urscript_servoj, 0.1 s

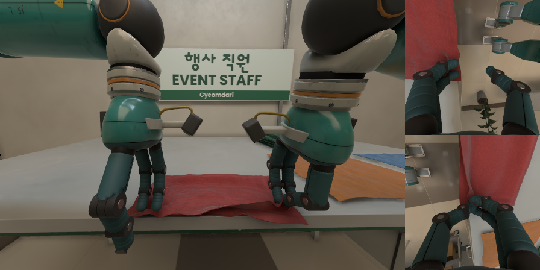R joints 85 59 -53 142 69 -103 95, 385 -136 827, 25 0 -97, 97 0 25, 0, tips 0 -1 141, 12 4 144, -12 5 144. L joints 109 57 -76 129 -84 84 -84, 345 82 830, -12 -1 -99, -99 0 12, 50, tips 0 34 146, 12 -33 147, -12 -33 147. Torso joints 376. Base. Head 0 9. Camera 187 0 958, 99 0 -15, 0 -100 0
servoj([1.4804, 1.0348, -0.9298, 2.4698, 1.2062, -1.8009, 1.6550]) # right
rq_move(255) # right
set_thumb([0.000, -0.001, 0.141]) # right
set_index([0.012, 0.004, 0.144]) # right
set_middle([-0.012, 0.005, 0.144]) # right
servoj([1.8987, 0.9903, -1.3318, 2.2507, -1.4643, 1.4646, -1.4642]) # left
rq_move(155) # left
set_thumb([0.000, 0.034, 0.146]) # left
set_index([0.012, -0.033, 0.147]) # left
set_middle([-0.012, -0.033, 0.147]) # left
set_torso([0.376])
set_base([0.000, 0.000, 0.0000])
set_head([-0.0005, 0.1496])

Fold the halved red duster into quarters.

servoj([1.4867, 1.0399, -0.9423, 2.4660, 1.2148, -1.7883, 1.6562]) # right
set_thumb([0.000, 0.015, 0.132]) # right
set_index([0.012, -0.010, 0.137]) # right
set_middle([-0.012, -0.010, 0.137]) # right
servoj([1.8951, 0.9889, -1.3342, 2.2487, -1.4670, 1.4626, -1.4660]) # left
rq_move(154) # left
set_index([0.012, -0.032, 0.147]) # left
set_torso([0.377])
set_head([-0.0027, 0.1504])
